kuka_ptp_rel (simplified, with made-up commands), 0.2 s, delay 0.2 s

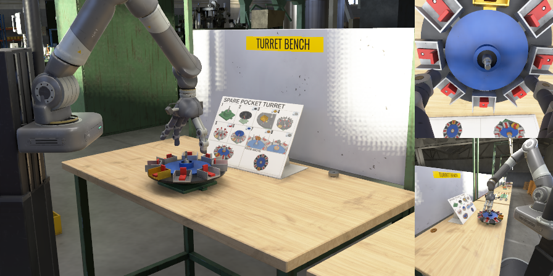R joints 11 30 43 121 -44 48 -95, 465 197 1014, -1 0 -100, -71 70 1, 130, tips 0 -79 176, 30 123 159, 0 75 178, -30 124 157. Torso joints 862. Base. Camera 675 -1547 1450, -8 97 -23, 100 8 -3

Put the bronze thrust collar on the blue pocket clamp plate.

PTP_REL {A1 0.01, A2 -0.02, A3 0.03, A4 -0.02, A5 0.03, A6 0.06, A7 -0.05}
GRIP(101.5)
SET_thumb({thumb_x 0.0, thumb_y 4.6, thumb_z -0.3})
SET_middle({middle_x 0.0, middle_y -7.6, middle_z 0.0})
